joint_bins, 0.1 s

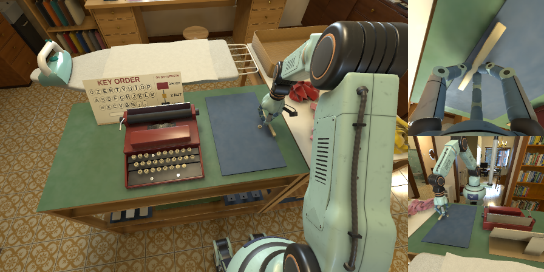R joints 15 41 88 3 43 -112, 524 -152 863, 0 0 -100, -9 100 0, 11, tips 0 -18 146, 10 7 144, -8 7 144. Torso joints 277. Base. Head -8 56. Camera 43 200 1515, 55 -8 -83, -14 -99 0

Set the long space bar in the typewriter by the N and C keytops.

126 120 137 128 126 121 0 128 128 128 128 128 128 128 128 128 128 128 128 128 128 128
